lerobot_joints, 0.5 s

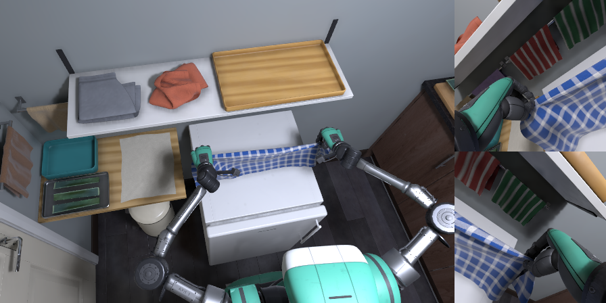R joints -30 126 39 108 -116 40 -113, 619 -252 231, 33 0 -94, 94 0 33, 0, tips 14 33 125, 21 47 124, 4 50 124, -13 47 122, -27 48 109. L joints 105 60 -85 107 -127 62 -126, 624 228 232, 34 0 -94, -94 1 -34, 0, tips 18 -51 120, 22 -60 127, 4 -47 122, -12 -48 122, -28 -50 109. Torso joints 231. Base. Camera 57 301 1360, 45 -13 -88, -20 -98 4
{"right_j1.pos": -29.8, "right_j2.pos": 126.4, "right_j3.pos": 39.2, "right_j4.pos": 107.5, "right_j5.pos": -116.0, "right_j6.pos": 40.5, "right_j7.pos": -112.9, "right_grip.pos": 0, "right_thumb_x.pos": 14.3, "right_thumb_y.pos": 33.1, "right_thumb_z.pos": 124.6, "right_index_x.pos": 20.9, "right_index_y.pos": 46.7, "right_index_z.pos": 124.4, "right_middle_x.pos": 3.9, "right_middle_y.pos": 50.0, "right_middle_z.pos": 124.4, "right_ring_x.pos": -12.5, "right_ring_y.pos": 46.6, "right_ring_z.pos": 122.0, "right_little_x.pos": -27.2, "right_little_y.pos": 48.5, "right_little_z.pos": 109.2, "left_j1.pos": 104.5, "left_j2.pos": 60.5, "left_j3.pos": -84.8, "left_j4.pos": 106.9, "left_j5.pos": -127.4, "left_j6.pos": 61.7, "left_j7.pos": -125.5, "left_grip.pos": 0, "left_thumb_x.pos": 18.1, "left_thumb_y.pos": -51.3, "left_thumb_z.pos": 119.7, "left_index_x.pos": 21.7, "left_index_y.pos": -60.2, "left_index_z.pos": 126.9, "left_middle_x.pos": 3.6, "left_middle_y.pos": -47.3, "left_middle_z.pos": 122.5, "left_ring_x.pos": -12.3, "left_ring_y.pos": -48.3, "left_ring_z.pos": 121.7, "left_little_x.pos": -27.7, "left_little_y.pos": -50.4, "left_little_z.pos": 109.1, "t1.pos": 231.3, "forward.pos": 0.0, "left.pos": 0.0, "turn_left.pos": 0.0}

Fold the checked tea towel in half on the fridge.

{"right_j1.pos": -29.5, "right_j2.pos": 122.1, "right_j3.pos": 36.2, "right_j4.pos": 113.1, "right_j5.pos": -121.2, "right_j6.pos": 41.0, "right_j7.pos": -109.7, "right_grip.pos": 0, "right_thumb_x.pos": 16.1, "right_thumb_y.pos": 46.5, "right_thumb_z.pos": 120.8, "right_index_x.pos": 20.1, "right_index_y.pos": 41.5, "right_index_z.pos": 122.1, "right_middle_x.pos": 4.1, "right_middle_y.pos": 49.0, "right_middle_z.pos": 123.7, "right_ring_x.pos": -12.5, "right_ring_y.pos": 47.3, "right_ring_z.pos": 121.9, "right_little_x.pos": -27.5, "right_little_y.pos": 49.2, "right_little_z.pos": 109.2, "left_j1.pos": 101.5, "left_j2.pos": 63.3, "left_j3.pos": -86.0, "left_j4.pos": 113.0, "left_j5.pos": -130.8, "left_j6.pos": 61.9, "left_j7.pos": -120.9, "left_grip.pos": 0, "left_thumb_x.pos": 21.0, "left_thumb_y.pos": -77.3, "left_thumb_z.pos": 102.3, "left_index_x.pos": 19.2, "left_index_y.pos": -31.1, "left_index_z.pos": 113.7, "left_middle_x.pos": 4.5, "left_middle_y.pos": -42.5, "left_middle_z.pos": 119.4, "left_ring_x.pos": -12.3, "left_ring_y.pos": -48.3, "left_ring_z.pos": 121.7, "left_little_x.pos": -27.6, "left_little_y.pos": -50.4, "left_little_z.pos": 109.1, "t1.pos": 231.3, "forward.pos": 0.0, "left.pos": 0.1, "turn_left.pos": 0.0}
